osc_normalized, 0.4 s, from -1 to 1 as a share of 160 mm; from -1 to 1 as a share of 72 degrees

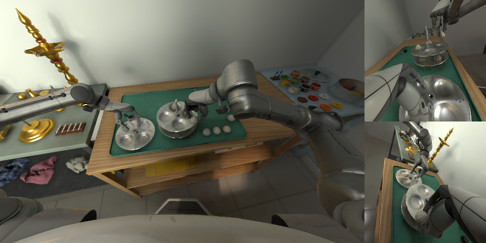R 464 -41 152, 0 0 -100, 50 86 0, 16, tips 15 28 134, 16 71 135, 7 48 69, -11 45 62. L 487 254 56, -34 -22 -91, -55 84 0, 22, tips 14 -24 134, 16 -78 135, 7 -47 80, -11 -44 71. Camera 131 2 535, 63 1 -77, 2 -100 0

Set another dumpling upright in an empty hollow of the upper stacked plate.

[0.057, 0.555, 0.016, 0.000, 0.000, 0.000, 0.99, 0.000, 0.000, 0.000, 0.000, 0.000, 0.000, 0.000, 0.000, 0.000, 0.000, 0.000, 0.000, 0.001, 0.003, -0.002, 0.000, 0.000, 0.000, 0.56, 0.000, 0.000, 0.000, 0.000, 0.000, 0.000, 0.000, 0.000, 0.000, 0.000, 0.000, 0.000]
